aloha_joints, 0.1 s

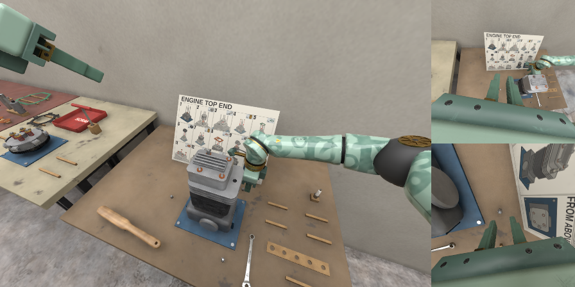R joints 92 25 -106 84 -121 82 -31, 537 -126 40, 2 0 -100, 93 -37 2, 29. L joints 109 64 -56 117 -114 99 -8, 494 234 467, 58 -41 -71, -57 -82 0, 15. Torso joints 265. Base. Head 0 41. Camera 181 0 567, 75 0 -66, 0 -100 0
[1.907, 1.115, -0.984, 2.041, -1.987, 1.732, -0.140, 0.14, 1.601, 0.435, -1.842, 1.459, -2.110, 1.437, -0.540, 0.26, 0.265, 0.000, 0.000, 0.000, 0.001, 0.722]

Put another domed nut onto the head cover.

[1.907, 1.115, -0.984, 2.041, -1.987, 1.732, -0.140, 0.14, 1.602, 0.430, -1.842, 1.457, -2.108, 1.436, -0.547, 0.26, 0.265, 0.000, 0.000, 0.000, 0.001, 0.722]
